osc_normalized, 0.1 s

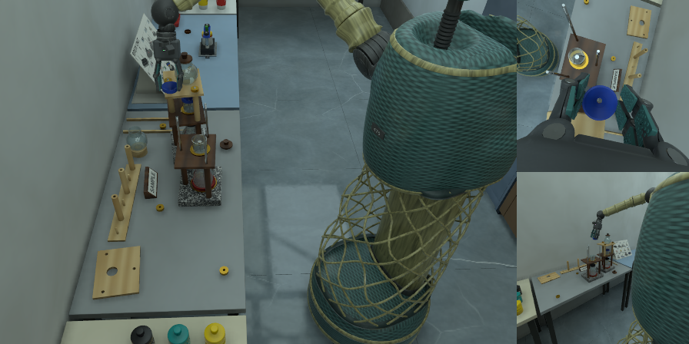R 712 -492 1156, 14 31 -94, 91 -40 1, 55. Base. Camera 993 786 1972, -32 -65 -69, -91 42 2

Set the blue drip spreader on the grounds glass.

[-0.073, 0.138, -0.029, -0.001, -0.003, 0.011, 0.24, 0.000, 0.000, 0.000]
